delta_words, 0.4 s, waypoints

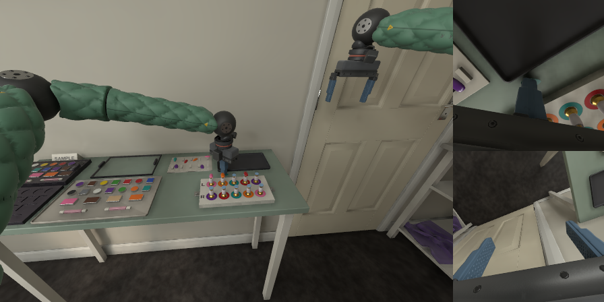R 429 137 621, 0 100 0, -100 0 7, 110. L -11 417 561, 0 100 0, 75 0 -66, 0. Camera 434, 0 49 87, 100 0 0

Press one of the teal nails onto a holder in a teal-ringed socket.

R right 0 L left 2 down 1 near 8 tipaway 0
